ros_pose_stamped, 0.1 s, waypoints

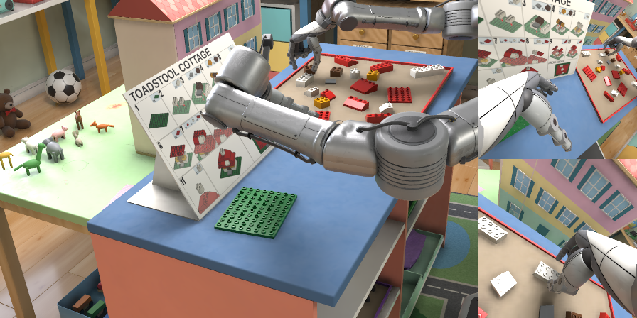R 818 -279 64, 0 0 -100, 100 -6 0, 29, tips 13 19 134, 17 82 135, 7 47 80, -11 43 72. L 603 298 176, -53 -62 -57, -83 25 50, 104, tips 9 10 133, 25 -112 135, 6 -113 135, -11 -113 131. Base. Camera 130 1356 716, 44 -76 -48, -88 -47 -7
right_pose: {position: {x: 0.8180, y: -0.2787, z: 0.0639}, orientation: {x: 0.729, y: 0.685, z: -0.001, w: 0.001}}
right_gripper: {position: 0.0289}
right_thumb: {thumb_x: 0.0135, thumb_y: 0.0194, thumb_z: 0.1340}
right_index: {index_x: 0.0165, index_y: 0.0819, index_z: 0.1352}
right_middle: {middle_x: 0.0067, middle_y: 0.0469, middle_z: 0.0802}
right_ring: {ring_x: -0.0108, ring_y: 0.0434, ring_z: 0.0717}
left_pose: {position: {x: 0.6033, y: 0.2981, z: 0.1761}, orientation: {x: 0.611, y: -0.642, z: 0.048, w: 0.461}}
left_gripper: {position: 0.1037}
left_thumb: {thumb_x: 0.0088, thumb_y: 0.0099, thumb_z: 0.1331}
left_index: {index_x: 0.0249, index_y: -0.1124, index_z: 0.1348}
left_middle: {middle_x: 0.0065, middle_y: -0.1126, middle_z: 0.1353}
left_ring: {ring_x: -0.0114, ring_y: -0.1131, ring_z: 0.1313}
base: {forward: 0.0000, left: 0.0000, turn_left: 0.000}

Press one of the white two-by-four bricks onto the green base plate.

right_pose: {position: {x: 0.8180, y: -0.2797, z: 0.0295}, orientation: {x: 0.729, y: 0.685, z: -0.001, w: 0.001}}
right_gripper: {position: 0.0287}
right_thumb: {thumb_x: 0.0132, thumb_y: 0.0190, thumb_z: 0.1338}
right_index: {index_x: 0.0167, index_y: 0.0818, index_z: 0.1355}
right_middle: {middle_x: 0.0066, middle_y: 0.0470, middle_z: 0.0809}
right_ring: {ring_x: -0.0108, ring_y: 0.0437, ring_z: 0.0720}
left_pose: {position: {x: 0.6042, y: 0.2979, z: 0.1770}, orientation: {x: 0.611, y: -0.642, z: 0.048, w: 0.461}}
